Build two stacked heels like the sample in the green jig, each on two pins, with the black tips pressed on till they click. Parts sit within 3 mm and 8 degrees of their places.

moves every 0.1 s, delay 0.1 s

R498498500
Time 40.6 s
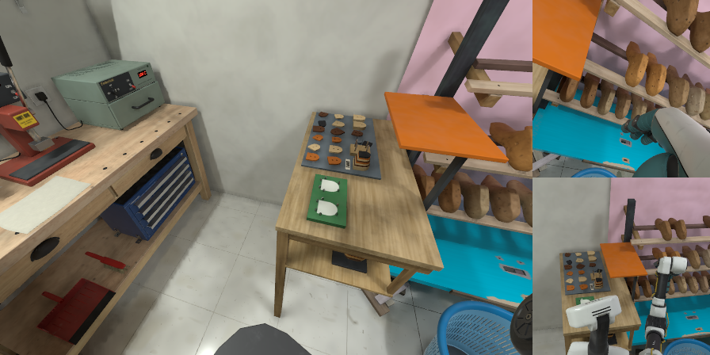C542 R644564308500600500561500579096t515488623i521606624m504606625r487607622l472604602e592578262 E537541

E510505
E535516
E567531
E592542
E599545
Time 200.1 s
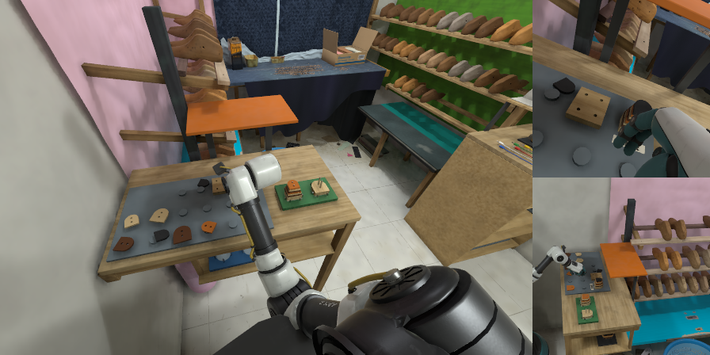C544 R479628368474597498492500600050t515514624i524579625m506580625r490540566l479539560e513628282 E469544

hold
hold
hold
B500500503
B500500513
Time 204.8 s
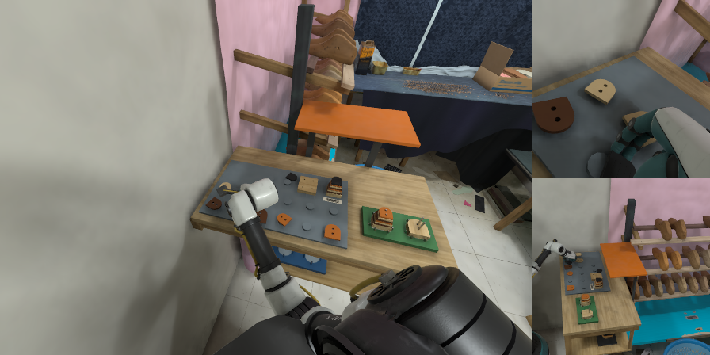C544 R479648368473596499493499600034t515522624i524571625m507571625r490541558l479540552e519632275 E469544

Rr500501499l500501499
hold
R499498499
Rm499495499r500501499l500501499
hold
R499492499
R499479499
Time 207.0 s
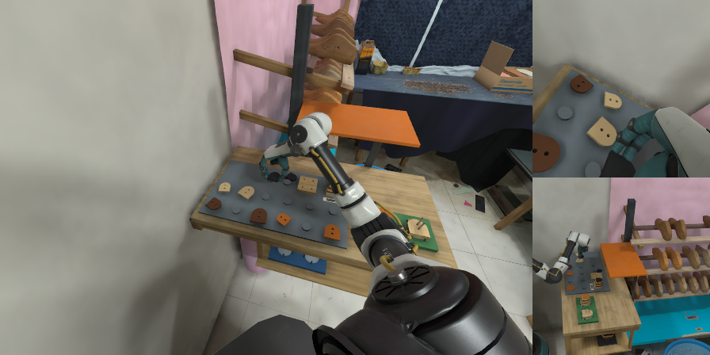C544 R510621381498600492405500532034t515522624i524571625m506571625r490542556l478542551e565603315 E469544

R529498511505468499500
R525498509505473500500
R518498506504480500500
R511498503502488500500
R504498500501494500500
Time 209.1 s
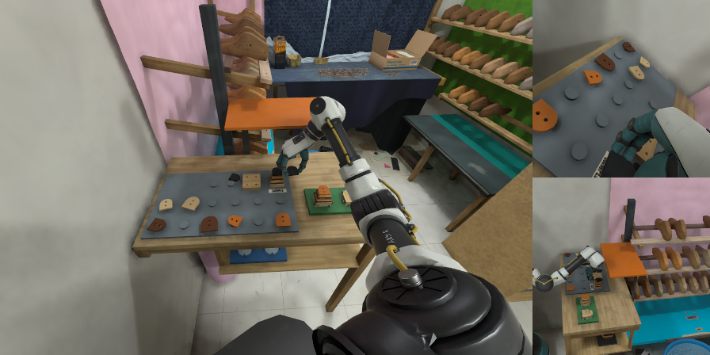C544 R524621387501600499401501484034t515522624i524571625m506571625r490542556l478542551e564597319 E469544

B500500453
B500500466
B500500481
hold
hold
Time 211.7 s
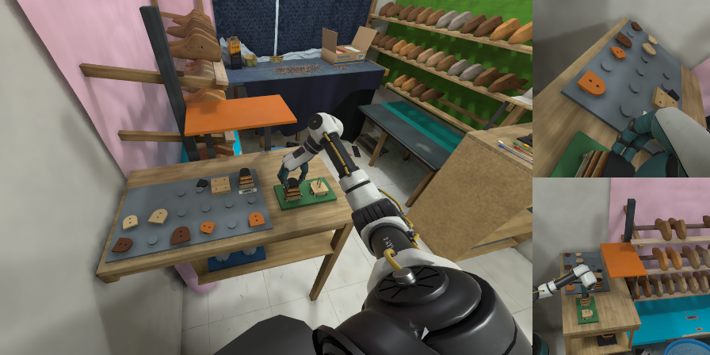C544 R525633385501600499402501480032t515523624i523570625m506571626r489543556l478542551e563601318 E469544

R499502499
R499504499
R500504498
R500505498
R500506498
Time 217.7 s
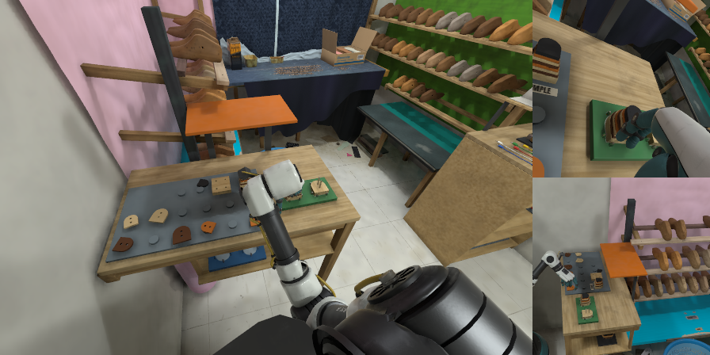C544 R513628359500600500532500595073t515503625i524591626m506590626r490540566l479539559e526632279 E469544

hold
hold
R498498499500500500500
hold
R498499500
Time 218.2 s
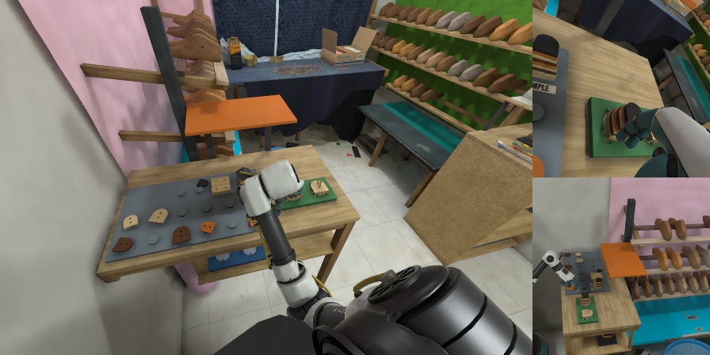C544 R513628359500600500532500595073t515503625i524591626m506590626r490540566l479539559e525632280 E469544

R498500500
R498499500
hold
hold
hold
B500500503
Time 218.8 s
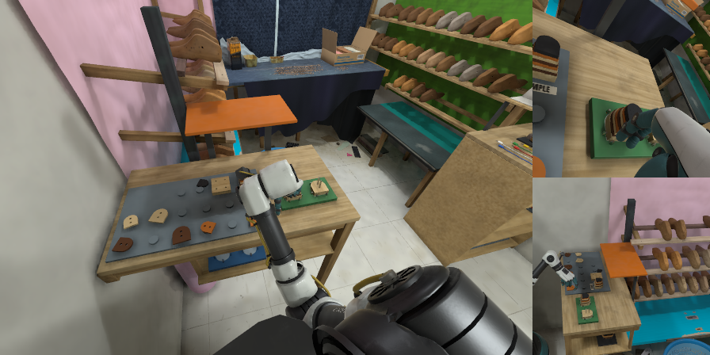C544 R513628359500600500532500595073t515503625i524591626m506590626r490540566l479539559e525632280 E469544

B500500512
B500500524
B500500538
B500500551
B500500561
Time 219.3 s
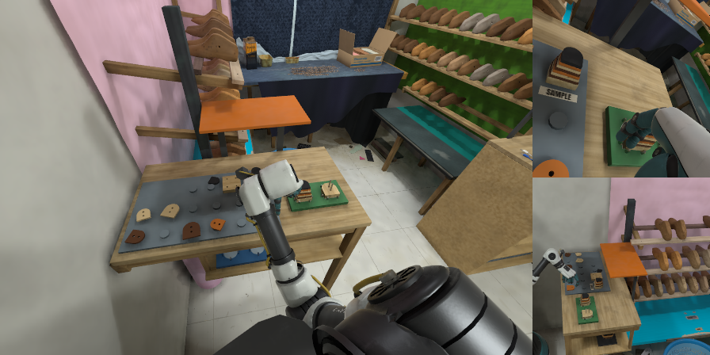C544 R512628359500600500532500595073t515503625i524591626m506590626r490540566l479539559e524632280 E469544

B500500569
B500500574
B500500578
B500500579
B500500577
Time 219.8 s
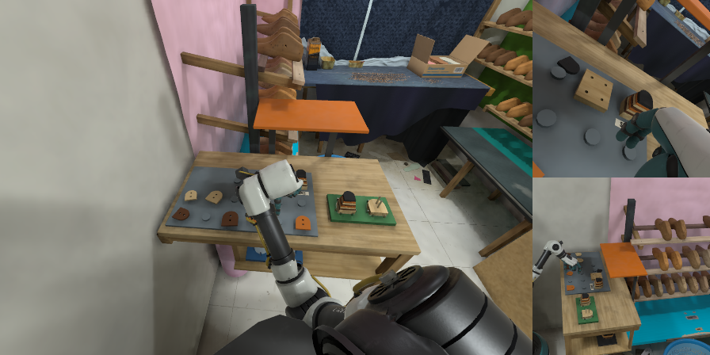C544 R512628359500600500532500595073t515503625i524591626m506590626r490540566l479539559e524632280 E469544

B500500573
B500500566
B500500557
B500500547
B500500536
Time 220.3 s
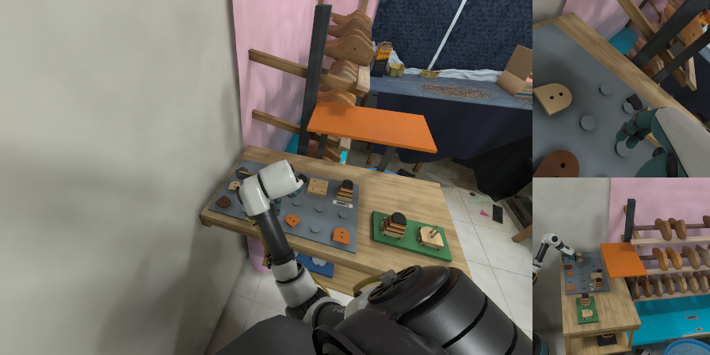C544 R513628359501600500532500595073t515503625i524591626m506590626r490540566l479539559e525632280 E469544

B500500523
hold
hold
hold
hold
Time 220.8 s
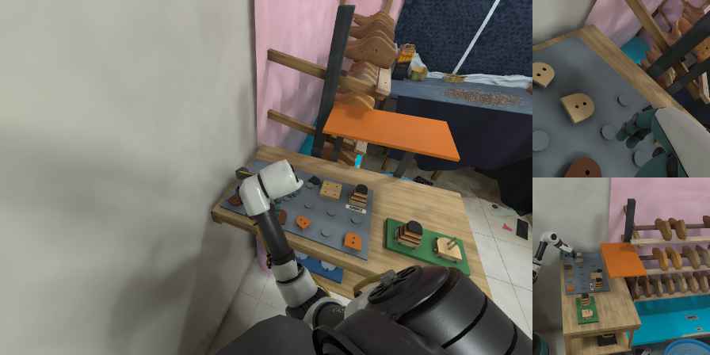C544 R513628359500600500532500595073t515503625i524591626m506590626r490540566l479539559e525632280 E469544

hold
R499500499
R498508500
R497517500
R497526501
R496531501500499500500
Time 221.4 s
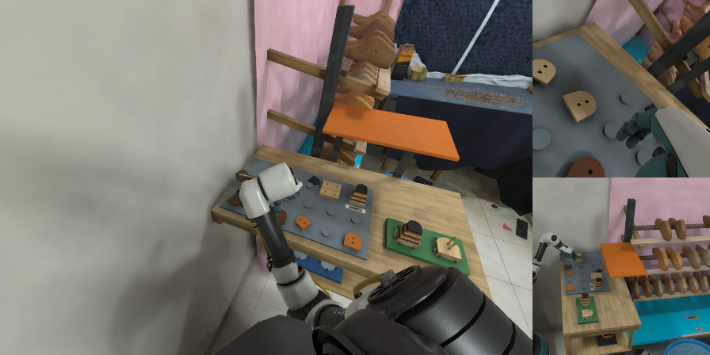C544 R512633360500600500532500595073t515503625i524591626m506590626r490540566l479539559e526633276 E469544

R497530501
R498525500
R499520500
R498515499
R499508499
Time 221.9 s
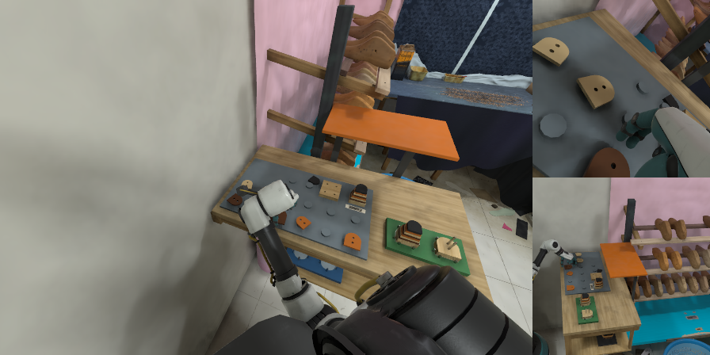C544 R511647361500600499531500595073t515503625i524591626m506590626r490540566l479539559e529634270 E469544

hold
R499498500501500500500
Rt500504500i500495500m500494500
R499499499t500510500i500489500m500488500
Rt500510500i500490500m500488500
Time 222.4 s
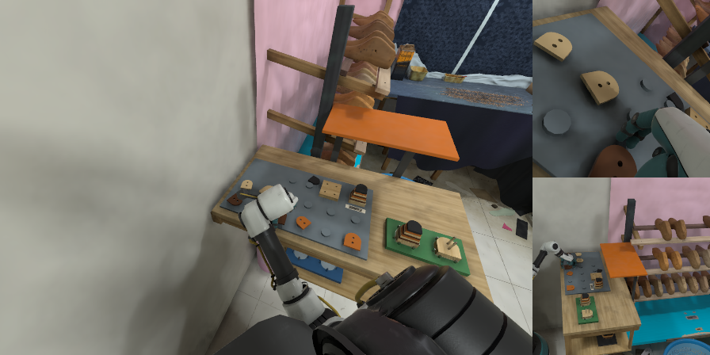C544 R511648361500600500531500595067t515505625i524587626m506587626r490540566l479539559e529634270 E469544

Rt500510500i500491500m500495500
Rt500497500
Rt500501500i500499500m500497499
Rt501506499i499498499m500495498r500501498l500500499
Rt501513499i499497499m500494499r500500497l500500497
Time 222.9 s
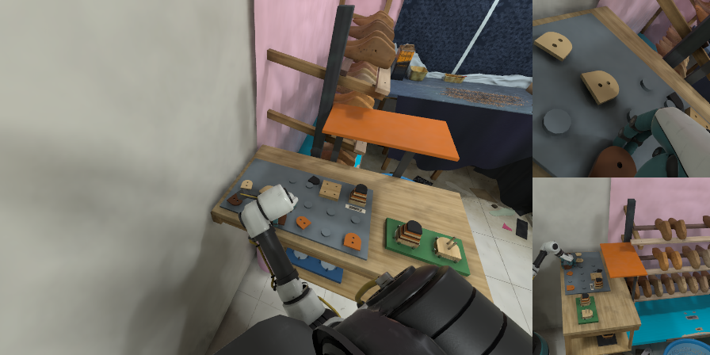C544 R511648360500600500531500595056t515509625i524579626m506579625r490540566l479539559e529634269 E469544

Rr500500497l501500497
Rt500513499i500494500m500493499r500500497
Rr500500497l501501498
Rr500500497l500500498
Rr500500497l500500498
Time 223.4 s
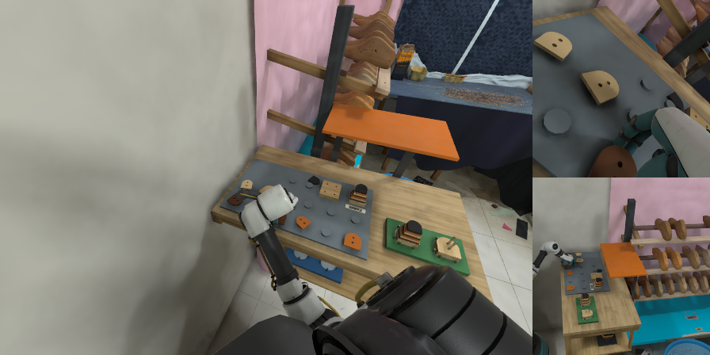C544 R511649360500600500531500595053t515511624i524579626m506579625r490540561l479540555e529634269 E469544

Rr500501497l500500498
R499492499
R499481499r500501498l500501498
R500467500
R500456501500499500500
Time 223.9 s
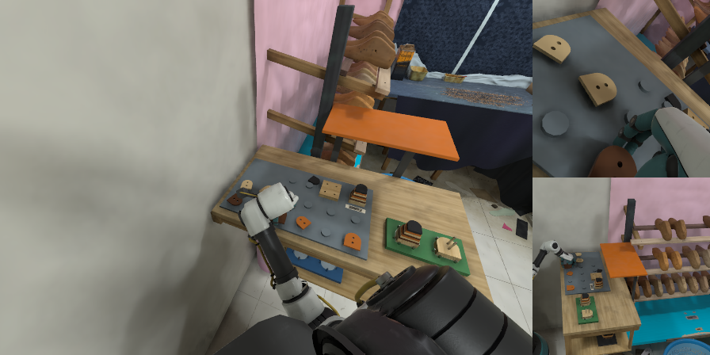C544 R511644360500600500531500595053t515511624i524579626m506579625r490541558l479540552e527634272 E469544

R506456510500495500500r500501499l500501499
R515467524500488500500
R524482536500482500500
R529492542500479500500t501512499r499501499
R530497544500479500500
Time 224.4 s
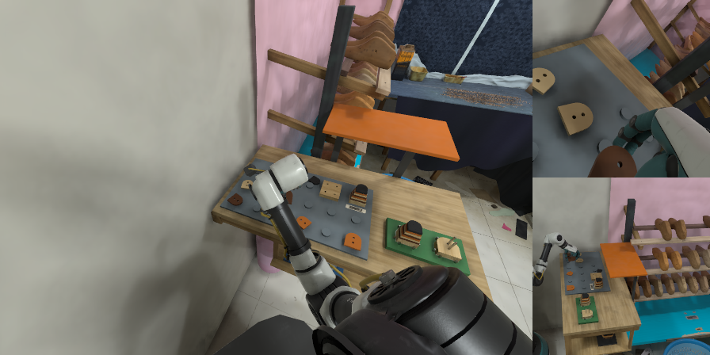C544 R518629371500600500513500599053t515511624i524579626m506579625r490542557l478541551e550626292 E469544

R529498544500479500500
R526498541500479501500
R524498538500481501500
R521498532501484501500
R515499523501489501500
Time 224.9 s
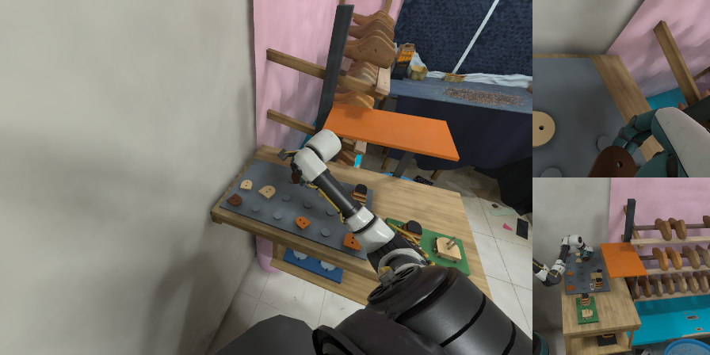C544 R532628392501600499478501597053t515511624i524579626m506579625r490542556l478541551e575608304 E469544

R509499513501493501500
R503499505
hold
hold
B500500498
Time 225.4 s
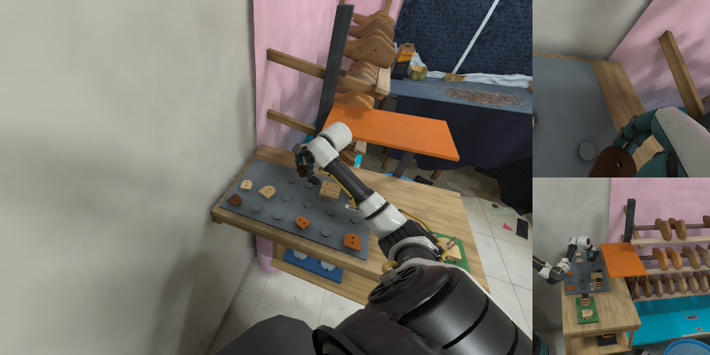C544 R536628397500600500469500595053t515511624i524579626m506579625r490542556l478541551e577605305 E469544

B500500490
B500500478
B500500465
R500498499 B500500454
B500500444
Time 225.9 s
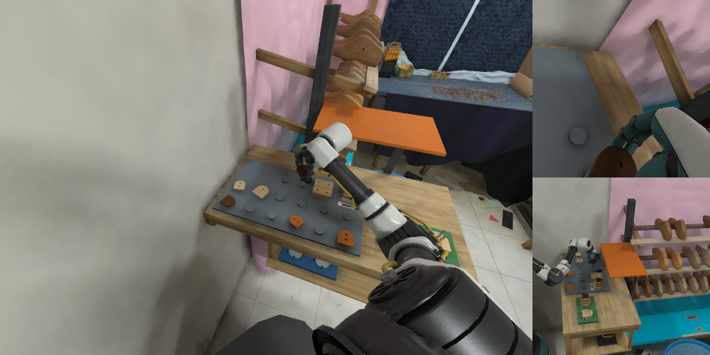C544 R536629397500600500469500595053t515511624i524579626m506579625r490542556l478541551e578605303 E469544

B500500436
B500500430
B500500424
B500500419
B500500419
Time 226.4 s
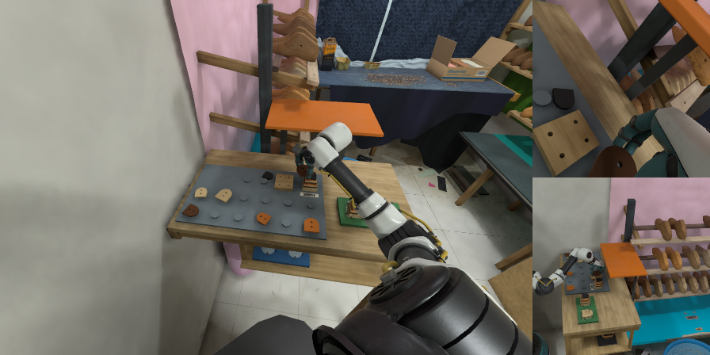C544 R536629397500600500469500595053t515511624i524579626m506579625r490542556l478541551e579605303 E469544

B500500419
B500500424
B500500426
B500500433
B500500442
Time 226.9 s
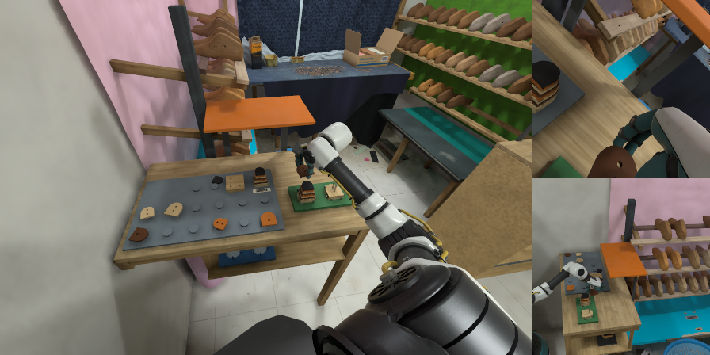C544 R536628397500600500469500595053t515511624i524579626m506579625r490542556l478541551e578605303 E469544

B500500450
B500500461
B500500474
B500500486
hold
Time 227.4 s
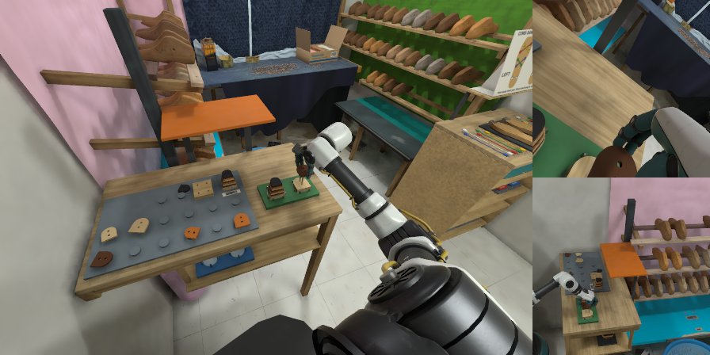C544 R536628397500600500469500595053t515511624i524579626m506579625r490542556l478541551e577605305 E469544

hold
hold
hold
hold
R494504500500499500500
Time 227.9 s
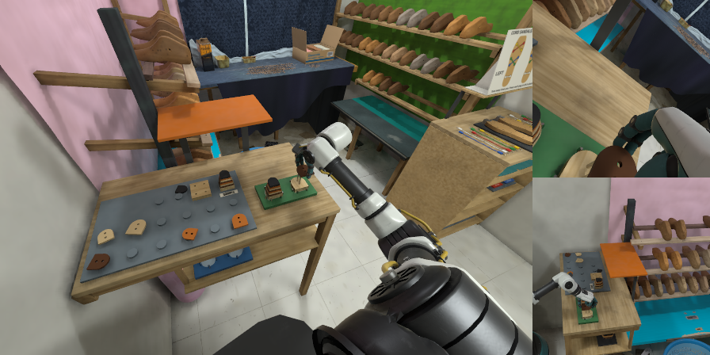C544 R536628397500600500469500595053t515511624i524579626m506579625r490542556l478541551e577605305 E469544

R489510501500498500500
R488513501500498500500
R492510500
R497509499500499500500
R499507499
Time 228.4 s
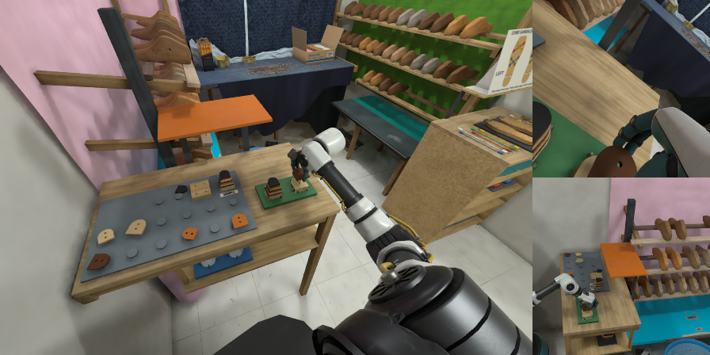C544 R532634398500600500467500594053t515511624i524579626m506579625r490542556l478541551e571610304 E469544

R500504499
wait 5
R500498499
hold
hold
R500498499
hold
hold
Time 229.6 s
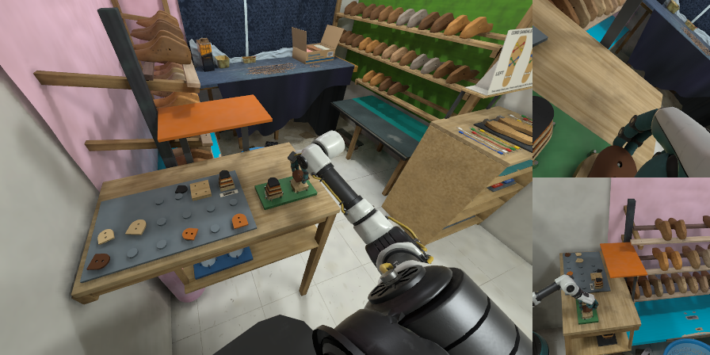C544 R532636398500600500467500594053t515511624i524579626m506579625r490542556l478541551e571610304 E469544

hold
R499506498
R499515499
R499519499
R499516499t500509499i499496499m500495499
R499509499t500503500i500499500m500498500
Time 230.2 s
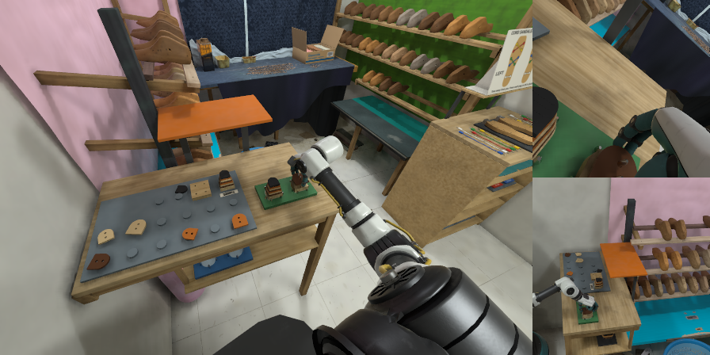C544 R532642398500600500467500594053t515511624i524579626m506579625r490542556l478541551e569613302 E469544

Rt500499500i500501500m500501500
Rt500497500i500503500m500503500
Rt500495500i500505500m500505500
Rt500493500i500509500m500509500r500500503l500500503
Rt500497500m500507500r500499504l500499503
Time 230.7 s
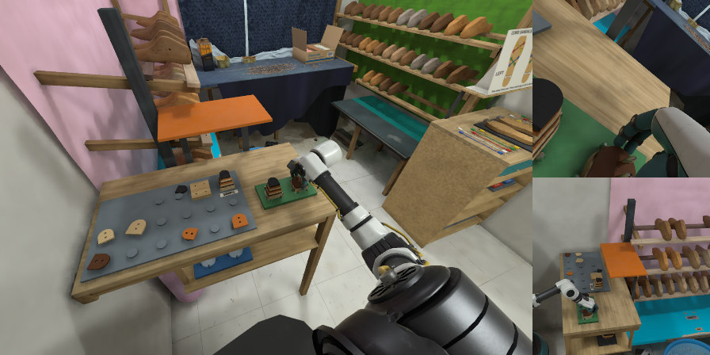C544 R532644398500600500467500594062t515506624i524583626m506583626r490542556l478541551e569613302 E469544

Ri500504500r500498507l501498506
Rt500501500r500500504l501499503
Rt500501500r500501503l500500503
Rr500500502l500500502
Rr500500502
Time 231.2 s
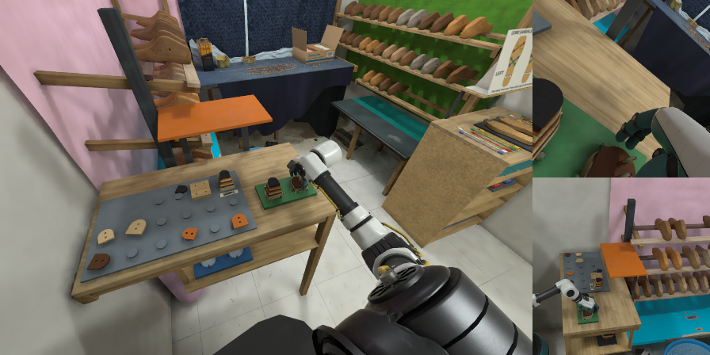C544 R532644398500600500467500594070t515504624i524589626m506589626r490541564l478540558e569613302 E469544

hold
Rr500499501l501500501
R499492499r500499501
R499481499
R496469498501498500500t500503500m500499500
R489460495500496500500t500508500i499498500m500496499r500500499l500500499
R476465491500491500500t500502500i499500500m500499500r500500501l500499500
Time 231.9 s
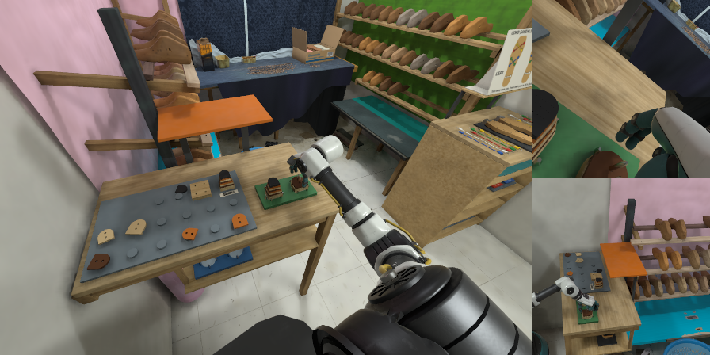C544 R531636398500600500465499594068t515506624i524589626m506588626r490540566l479540559e570610305 E469544

R461479487500486500500t500506500i500497500m500496500r500500499l500500499
R450493484500482500500t500497500i500499500m500501500r500500501l500500501
R446498484500481499500
R449498484500482499500m500501500
R454498485500483500500
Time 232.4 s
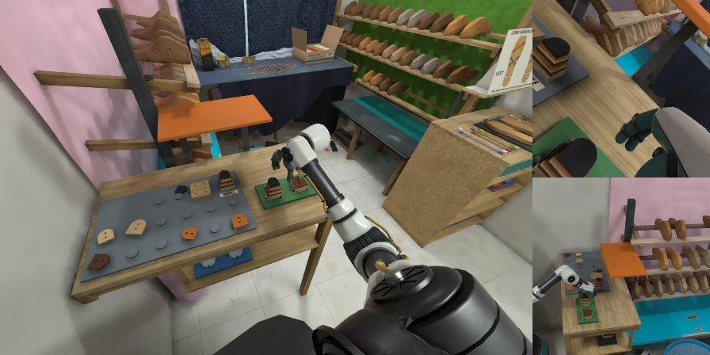C544 R510628391500600500442500581065t515508624i523587626m506587625r490540566l478539560e552616307 E469544

R463498487500486500500
R473499490500490500500
R483498494500494500500
hold
R498498498
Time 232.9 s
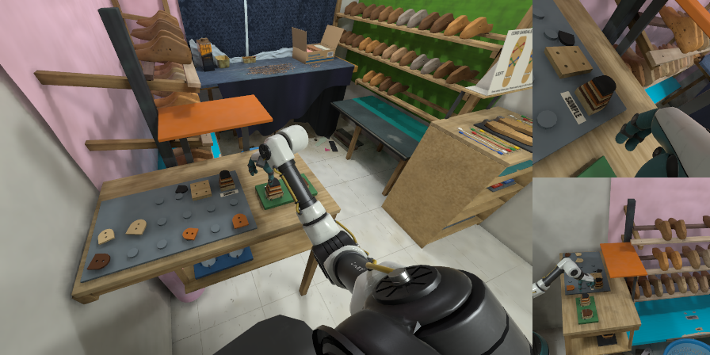C544 R496628387500600500427500569065t515507624i523587626m506587625r490540566l478539560e540618307 E469544

hold
hold
hold
B500500506
B500500517
B500500530
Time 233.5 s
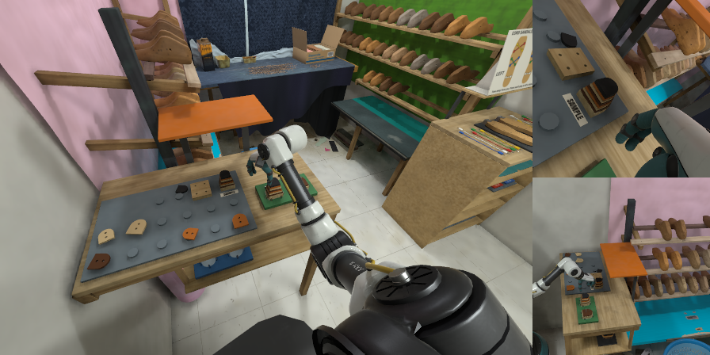C544 R495628387500600500427500569065t515507624i523587626m506587625r490540566l478539560e539618308 E469544

B500500542
B500500553
B500500562
B500500570
B500500576
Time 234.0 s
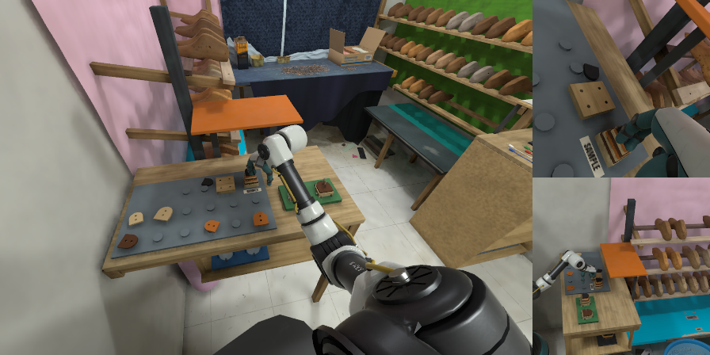C544 R495628387500600500427500569065t515507624i523587626m506587625r490540566l478539560e538618308 E469544

B500500580
B500500580
B500500579
B500500577
B500500571
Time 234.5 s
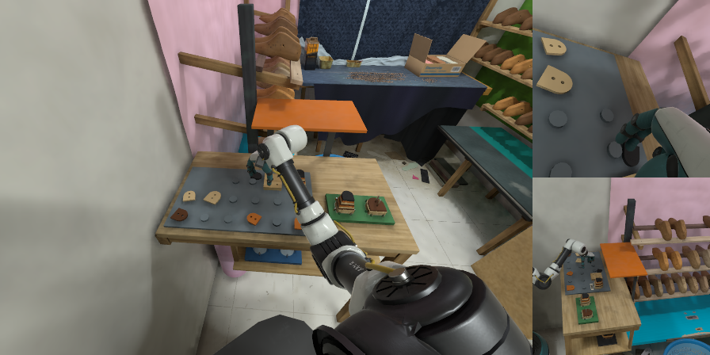C544 R495628387500600500427500569065t515507624i523587626m506587625r490540566l478539560e538618308 E469544

B500500564
B500500554
B500500545
B500500532
B500500519
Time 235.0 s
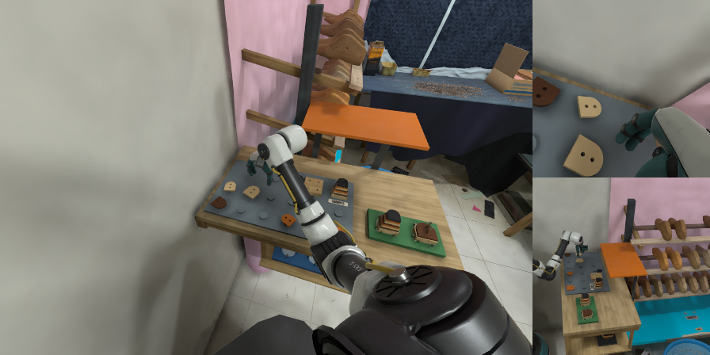C544 R496628387500600500427500569065t515507624i523587626m506587625r490540566l478539560e540618307 E469544

hold
hold
hold
hold
hold
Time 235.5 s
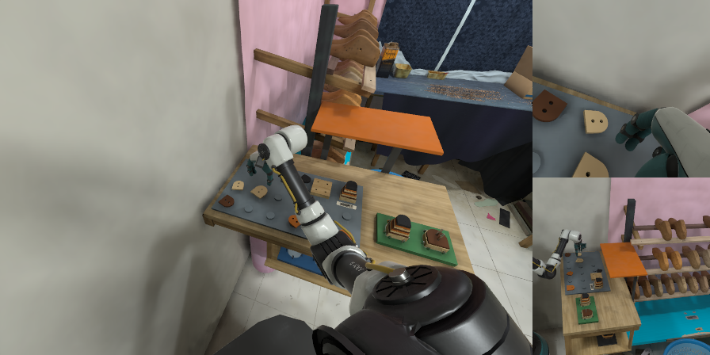C544 R496628387500600500427500569065t515507624i523587626m506587625r490540566l478539560e540618307 E469544

R497507499
R495517498500499500500
R493527498
R493530498500499500500
R494529498
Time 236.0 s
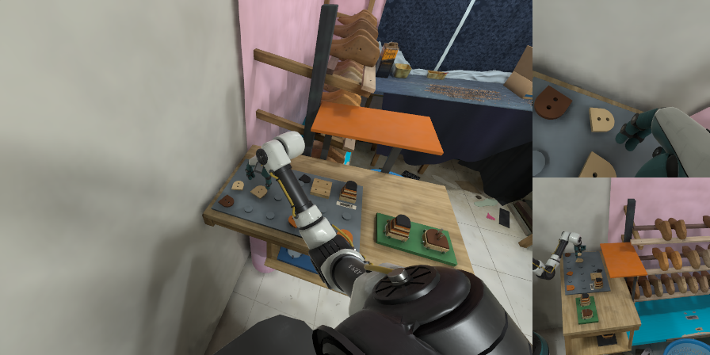C544 R494637387500600500427500568065t515507624i523587626m506587625r490540566l478539560e538621304 E469544

R496524498
R498520499
R499515499
R499508499
hold
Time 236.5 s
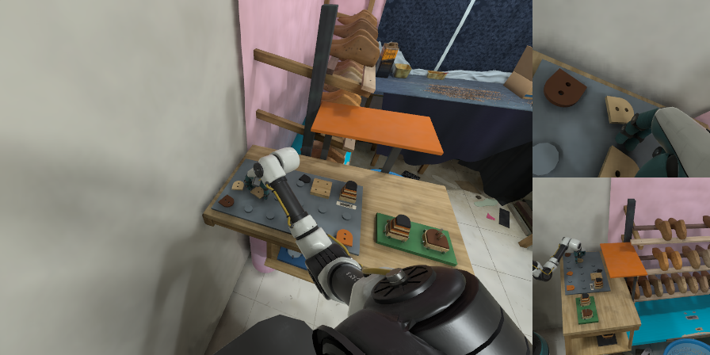C544 R492648387500600500427500568065t515507624i523587626m506587625r490540566l478539560e537623301 E469544

hold
Rt500506500i500495500m500494500
Rt500512500i500489500m500488500
Rt500512500i500489500m500488500
Rt500509500i500494500m500495500
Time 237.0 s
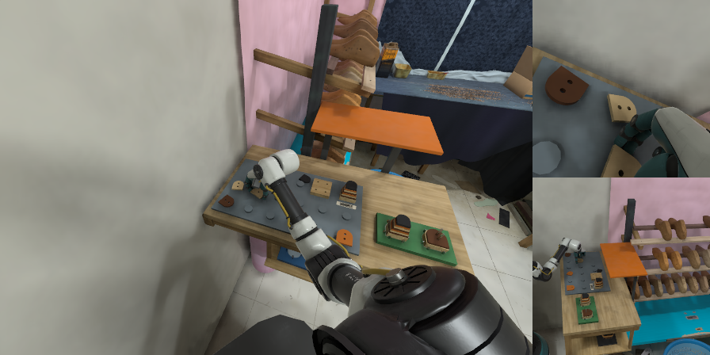C544 R492649387500600500427500568049t515514625i523578626m506578626r490540566l478539560e537623301 E469544

Rt500501500i500499500m500499500
Rt500505499i500498499m500497499r500500499l501500499
Rt501510498i500496499m500495498r500500497l501500497
Rt501512498i500495499m500494498
Rt501512499i500494500m500493499r500500497l501500497
Rr500500497
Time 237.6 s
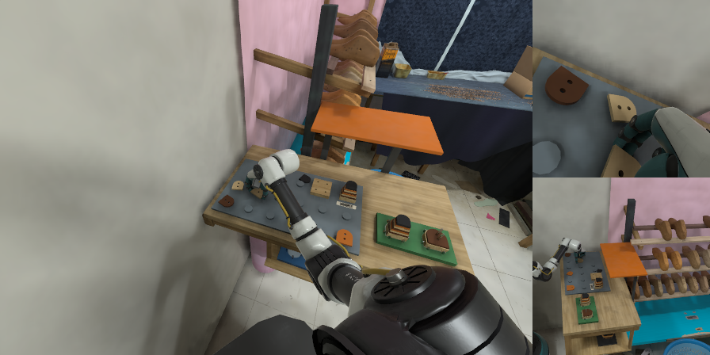C544 R492649387500600500427500568048t515515624i524578625m507578625r490540563l479539557e537623301 E469544

Rl500500498
Ri499494499r500500497l500500498
hold
Rr500501497l500501498
R500491498
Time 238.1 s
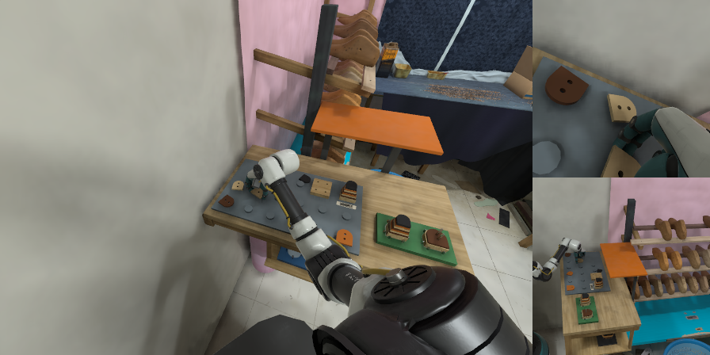C544 R492648387500600500427500568048t515514624i523577625m507577626r490540559l479540554e537623301 E469544

R500479498
R501463498500499500500t501513498r500501498l500501498
R503451498500497500500
R516454495500490500500
R535470489500480500500r499501499
